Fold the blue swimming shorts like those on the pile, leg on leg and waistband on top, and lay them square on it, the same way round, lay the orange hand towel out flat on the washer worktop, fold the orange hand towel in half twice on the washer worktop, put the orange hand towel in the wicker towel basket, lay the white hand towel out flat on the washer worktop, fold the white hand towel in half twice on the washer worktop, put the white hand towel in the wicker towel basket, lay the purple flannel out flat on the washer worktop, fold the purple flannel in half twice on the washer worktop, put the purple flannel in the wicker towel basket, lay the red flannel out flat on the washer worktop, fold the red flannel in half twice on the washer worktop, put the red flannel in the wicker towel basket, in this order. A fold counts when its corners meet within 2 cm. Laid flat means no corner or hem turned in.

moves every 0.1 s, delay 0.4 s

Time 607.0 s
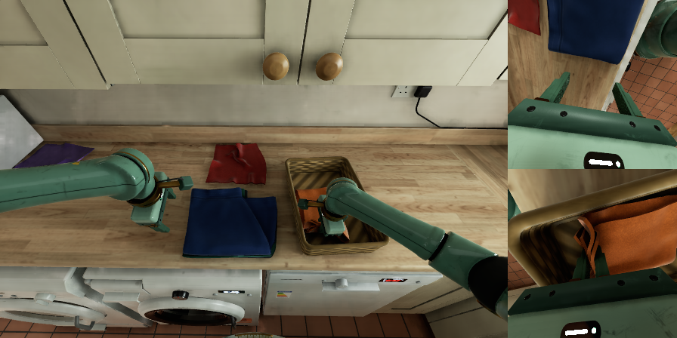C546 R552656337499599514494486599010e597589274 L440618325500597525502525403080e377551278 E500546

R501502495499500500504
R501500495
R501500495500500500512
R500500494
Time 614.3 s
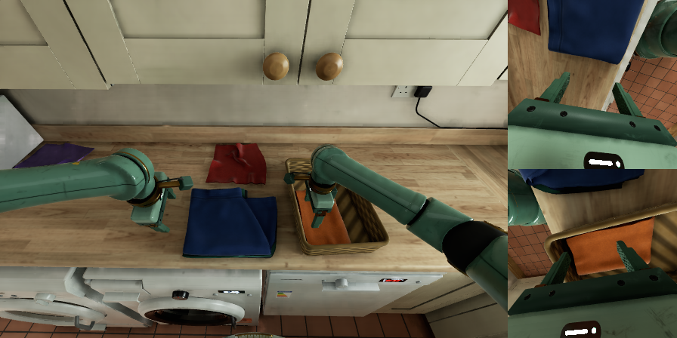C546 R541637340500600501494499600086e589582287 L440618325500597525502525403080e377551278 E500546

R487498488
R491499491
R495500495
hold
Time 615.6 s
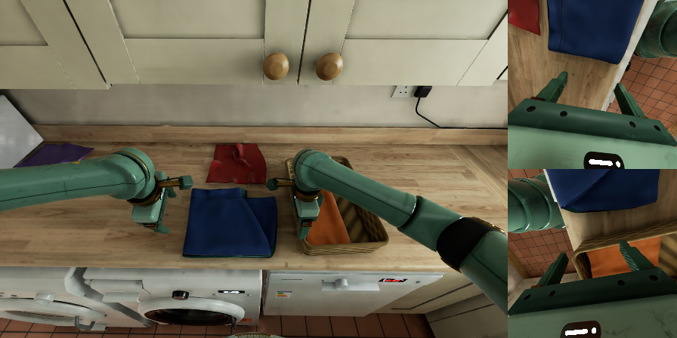C546 R528631332500600500495500600103e585580291 L440618325500597523502523403098e378551280 E500546

R474481511 L510494517493500500500
R473483510 L510494518494500500500
R475487509 L510495518495500500500
R478490508 L508496516496500500500
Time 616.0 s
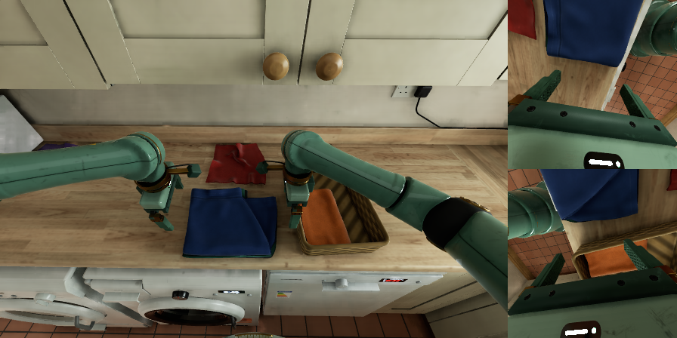C546 R520621336500600500498500600110e578574297 L444616330500599512501512401110e384549287 E500546

R482493506 L507496512497500500500
R487495503 L505496509498500500500
R493497501 L503498505
hold
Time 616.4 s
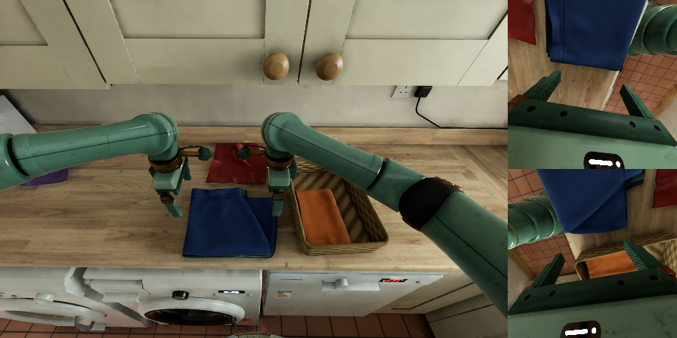C546 R509615341500600499499501600110e567569302 L448614338500600503501503400110e392548293 E500546

hold
hold
hold
B500502500
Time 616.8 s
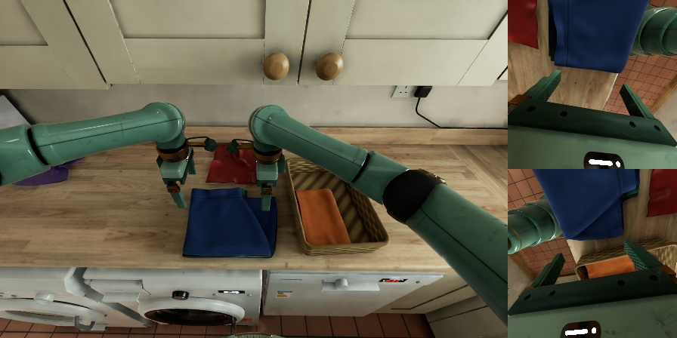C546 R504613342500600500499500600110e563568303 L449613342500600500501500400110e395548295 E500546

B500505500
B500508500
B500511500
B500513500
B500515500
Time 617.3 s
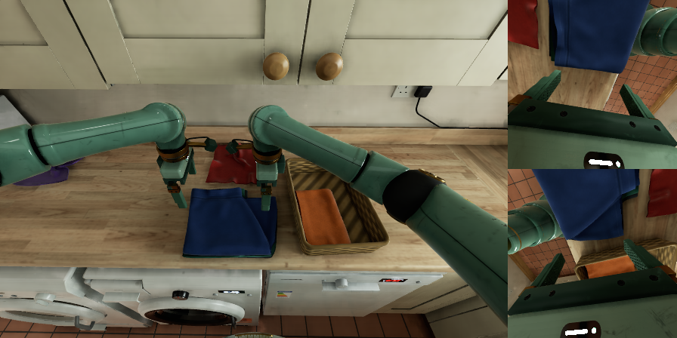C546 R504613342500600500499500600110e563568303 L449613342500600500501500400110e394548295 E500546

B500518500
B500521500
B500524500
B500526500
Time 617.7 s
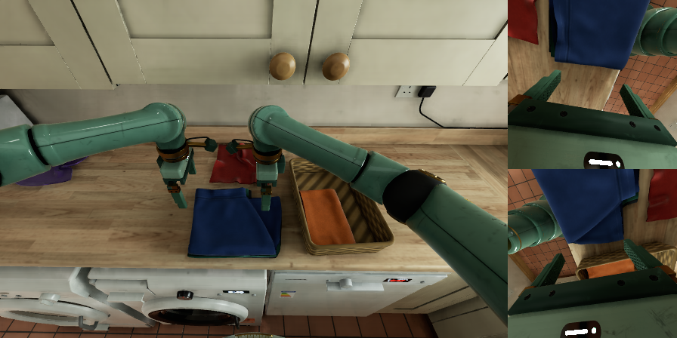C546 R504613342500600500499500600110e563568303 L449613342500600500501500400110e394548295 E500546

B500528500
B500531500
B500533500
B500535500
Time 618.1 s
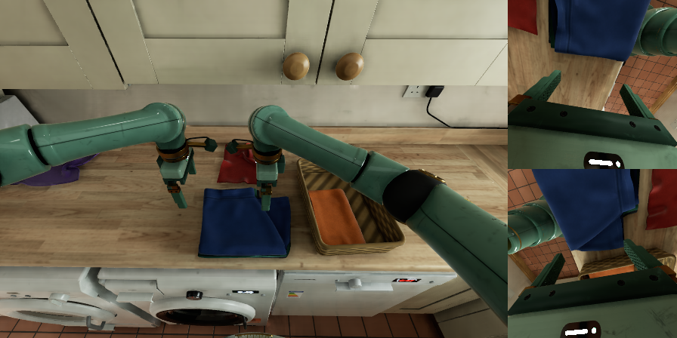C546 R504613342500600500499500600110e562568303 L449613342500600500501500400110e393548295 E500546

B500537500
B500539500
B500541500
B500544500
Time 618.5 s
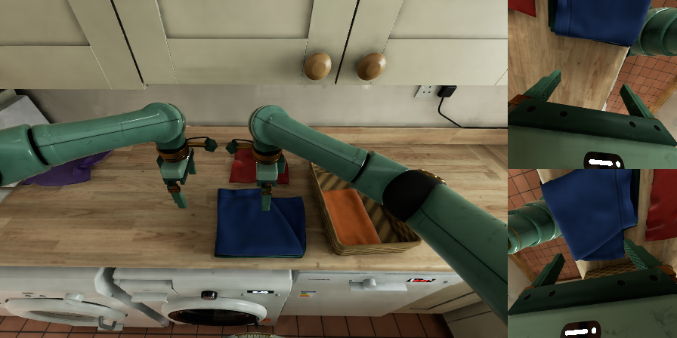C546 R504613342500600500499500600110e563568303 L449613342500600500501500400110e395548295 E500546

B500546500
B501547500
B501548500
B500550500
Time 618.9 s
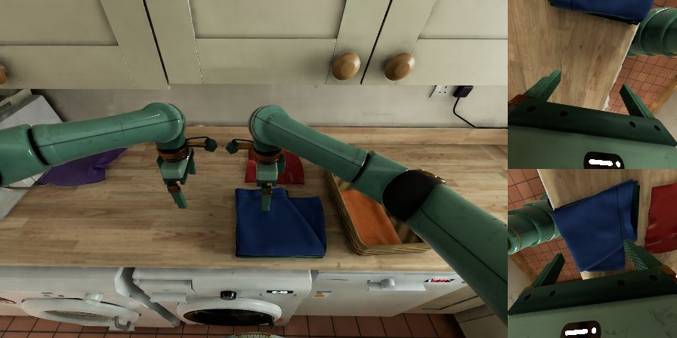C546 R504613342500600500499500600110e563568303 L449613342500600500501500400110e395548295 E500546

B500551500
R499499499 B500552500
B500554500
B500555500
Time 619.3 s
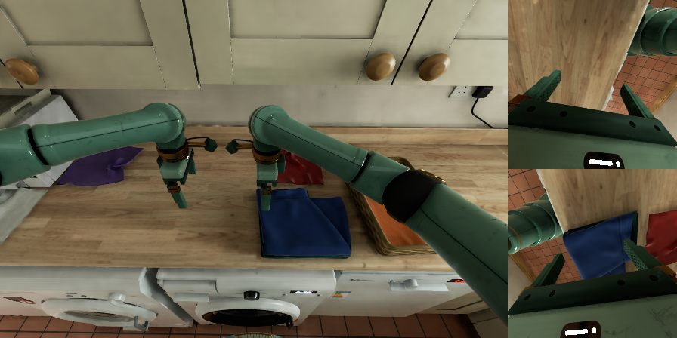C546 R504613342500600500499500600110e561568303 L449613342500600500501500400110e392548295 E500546

B500556500
B500557500
B500558500
B500558500
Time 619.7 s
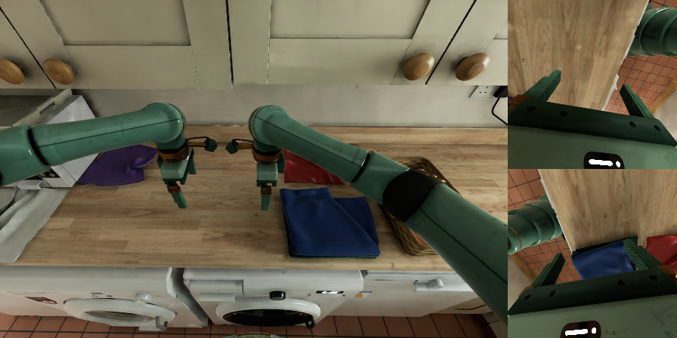C546 R504613342500600500499500600110e560568303 L449613342500600500501500400110e392548295 E500546

B500559500
B500559500
B500559500
B501559500
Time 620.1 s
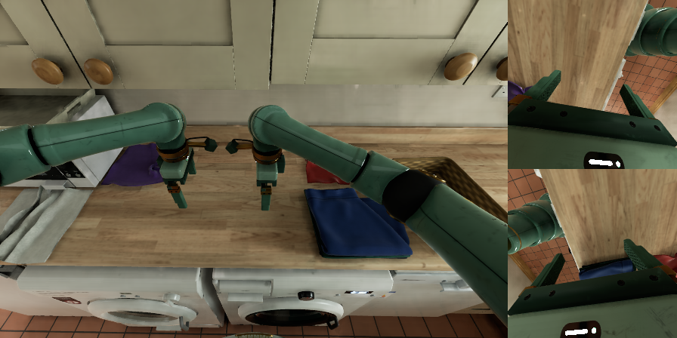C546 R504613342500600500499500600110e563568303 L449613342500600500501500400110e395548295 E500546

B501560499
B500560500
B500559500
B500558500
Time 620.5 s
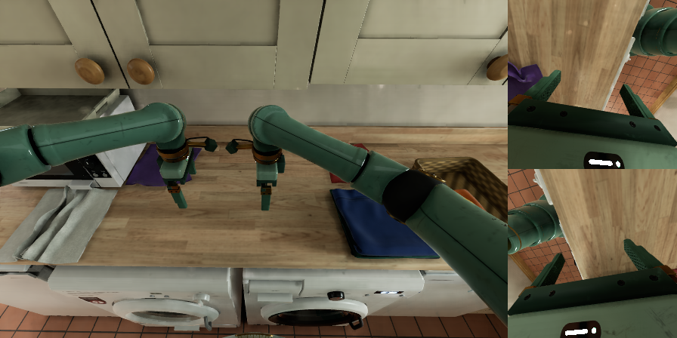C546 R504613342500600500499500600110e560568303 L449613342500600500501500400110e392548295 E500546

B500558500
B500558500
B500557500
B500556500
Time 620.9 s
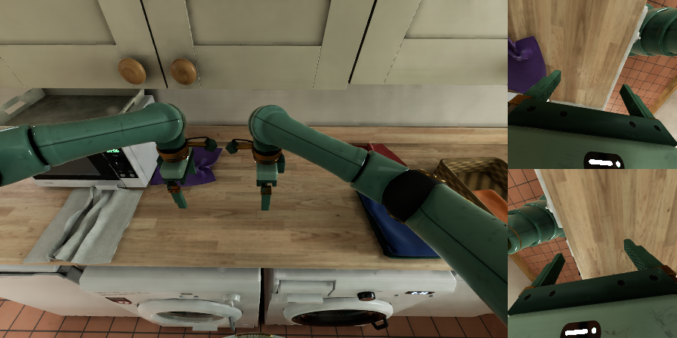C546 R504613342500600500499500600110e560568303 L449613342500600500501500400110e392548295 E500546

B500555500
B500554500
B500553500
B500552500
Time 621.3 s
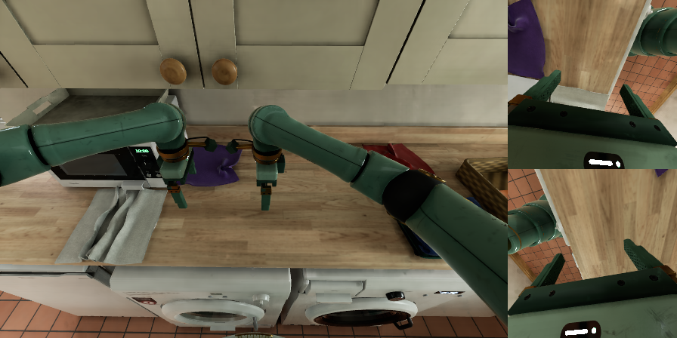C546 R504613342500600500499500600110e563568303 L449613342500600500501500400110e395548295 E500546

B500550500
B500549500
B500547500
B500545500
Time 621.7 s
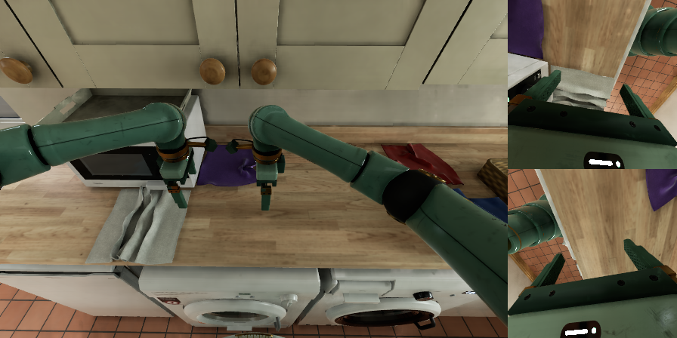C546 R504613342500600500499500600110e563568303 L449613342500600500501500400110e395548295 E500546

B501544500
B501542500
B500540500
B500538500
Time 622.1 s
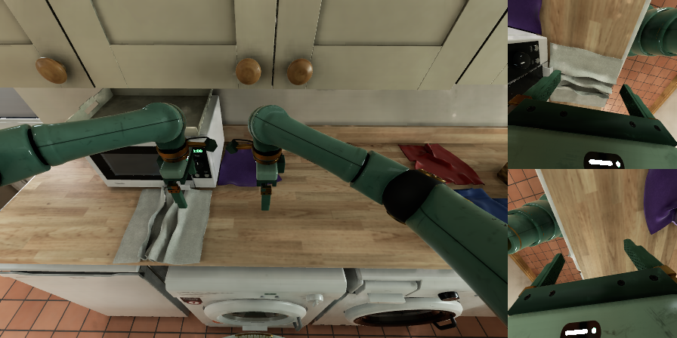C546 R504613342500600500499500600110e561568303 L449613342500600500501500400110e393548295 E500546

B500535500
B500533500
B500531500
B500529500
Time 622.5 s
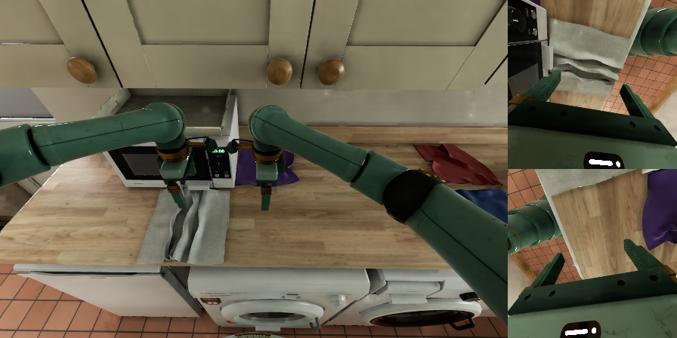C546 R504613342500600500499500600110e562568303 L449613342500600500501500400110e393548295 E500546

B500526500
B500524500
B500521500
B500519500
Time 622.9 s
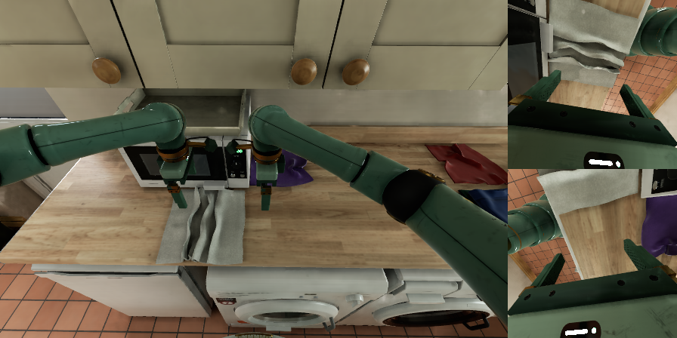C546 R504613342500600500499500600110e562568303 L449613342500600500501500400110e394548295 E500546

B500516500
B500513500
B500511500
B500508500
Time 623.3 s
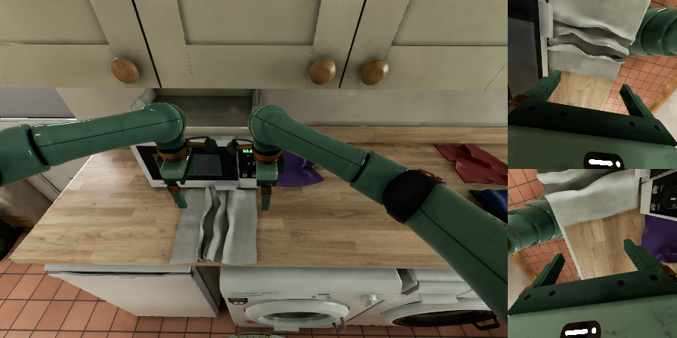C546 R504613342500600500499500600110e563568303 L449613342500600500501500400110e394548295 E500546

B500505500
B500503500
hold
hold
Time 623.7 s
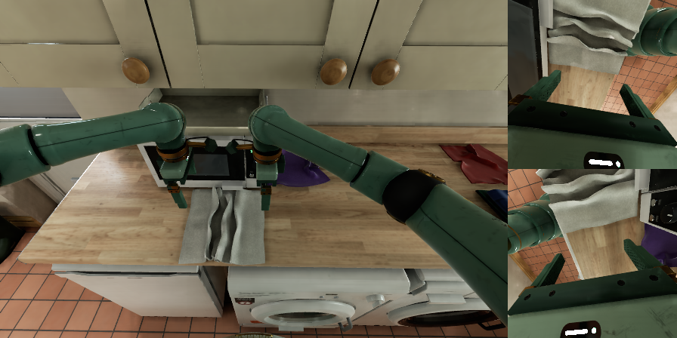C546 R504613342500600500499500600110e563568303 L449613342500600500501500400110e395548295 E500546

hold
R500502500 L500502499
R500507500e503500503 L500507500e500509500
R500514499e505504506 L500514500e499518501
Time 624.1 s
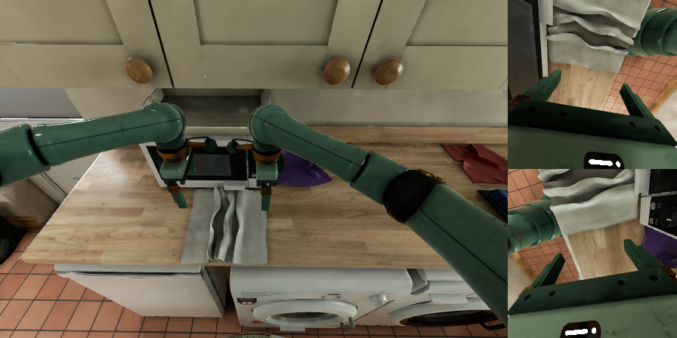C546 R504613342500600500499500600110e563568303 L449613342500600500501500400110e395548295 E500546

R501521500e505510506 L500521500e499524501
R500526501e504514504 L500526500e499526501
R500525500e503516504 L500526499e500525501
R500521499e503517504 L500523499e499524501
R500520499e503516504 L500521500e499523501
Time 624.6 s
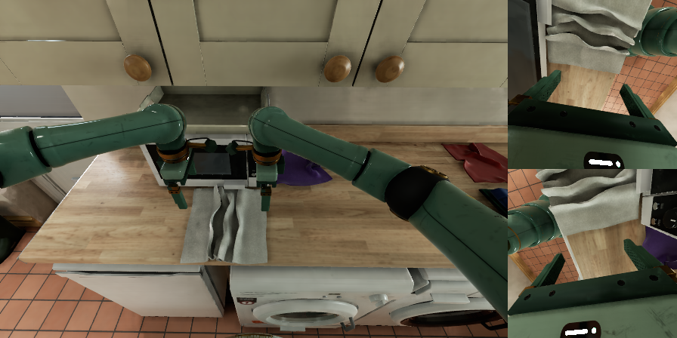C546 R504614342500600500499500600110e565566304 L449614341500600500501500400110e395550295 E500546

R500521500e502516504 L500520500e499522501
R500520500e502516504 L500519499e499521502
R500518500e503516505 L500518499e498520502
R500520500e503516505 L500520499e498522502
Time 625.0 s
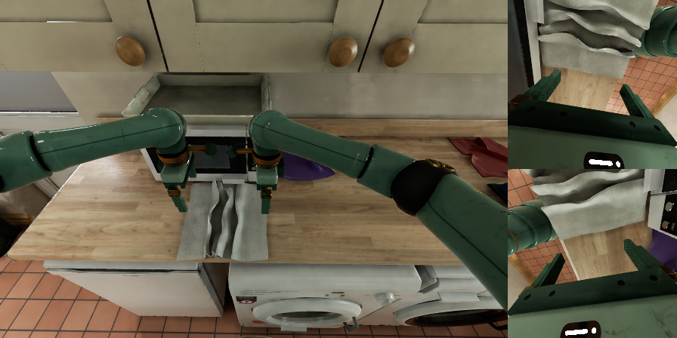C546 R504615341500600500499500600110e566564305 L449615340500600500501500400110e395551294 E500546

R500521499e503516505 L500521500e499523502
R500518500e503514505 L500519500e498521502
R500512500e504510506 L500513499e498517503
R500505500e503502505 Le498510502
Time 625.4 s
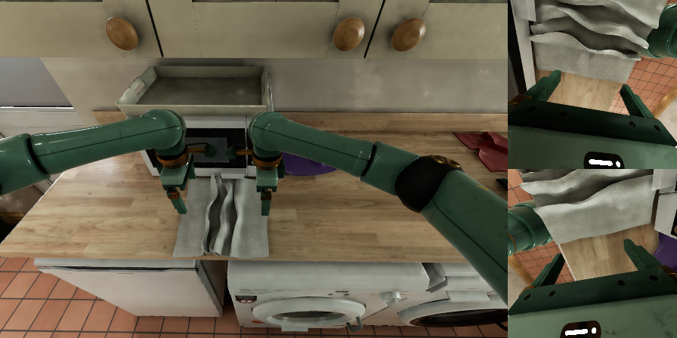C546 R504615339500600500499500600110e567562305 L449615338500600500501500400110e394552293 E500546

hold
R500498499
hold
hold
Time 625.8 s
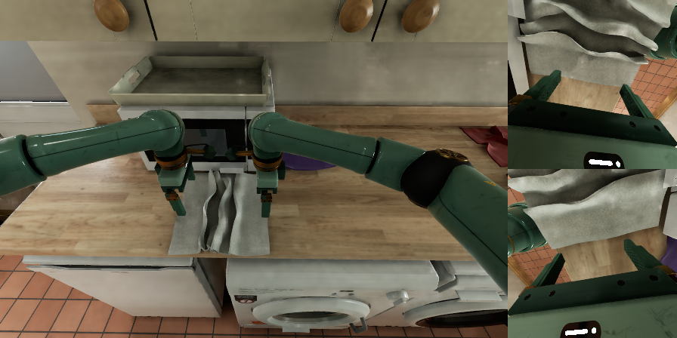C546 R504613337500600499499501600110e568557305 L450613336500600500501500400110e393550292 E500546

R499505503 L498506502
R497510505501500500500 L496511504
R495514507 L495515506
R494516507 L495518506
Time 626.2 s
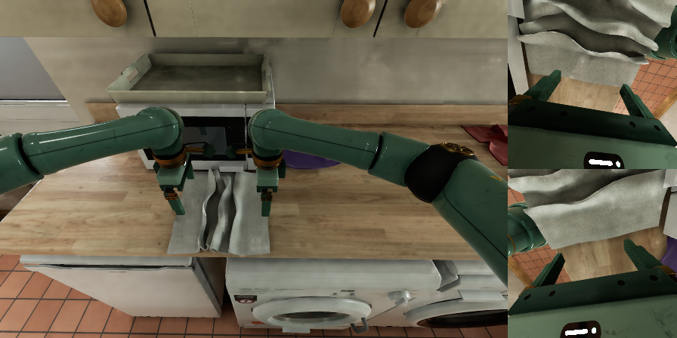C546 R504613337500600499499501600110e568556306 L449613336500600500501500400110e393550292 E500546

R495517507 L495521506
R496518506 L496521505
R497519504 L497520504
R498520502501500500500 L498520503
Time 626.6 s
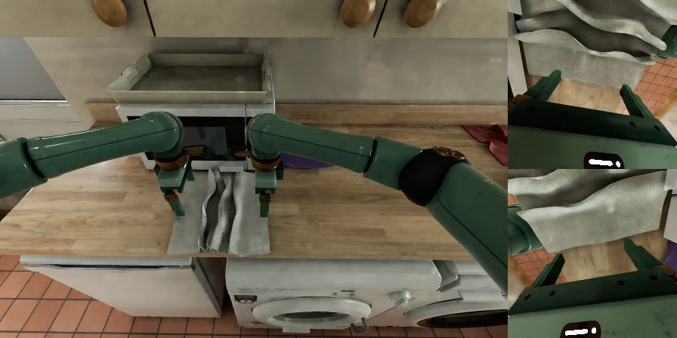C546 R503617340500600500499500600110e565559305 L448618338500600500501500400110e394553292 E500546

R498518502 L498519502
R499516501 L499516501
R500512500 L500512500500500500500
R500508499 L500508500
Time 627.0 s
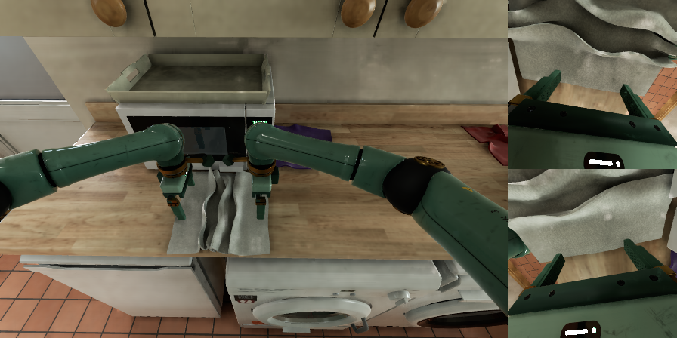C546 R501626342500600500499500600110e561564304 L446627340500600500501500400110e395558291 E500546

R500504500 L500504499
R500501500 L500501499
hold
hold
